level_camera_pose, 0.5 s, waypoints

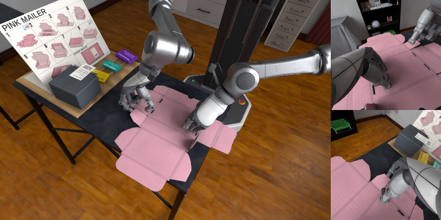R -50 541 431, 24 93 -28, -94 29 18, 26, tips 15 23 122, 16 84 125, 7 47 80, -11 44 71. L 116 566 414, -32 90 28, 52 -7 85, 2, tips 17 -35 118, 20 -60 119, 7 -47 78, -11 -44 70. Base. Camera 1308, 5 78 63, 100 -7 0
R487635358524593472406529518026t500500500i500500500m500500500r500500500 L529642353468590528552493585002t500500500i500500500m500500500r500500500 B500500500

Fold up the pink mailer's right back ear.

R493629354528591469407534516019i502484496m500500499r500499500 L529646354468590528552492585011t499504504i498491505
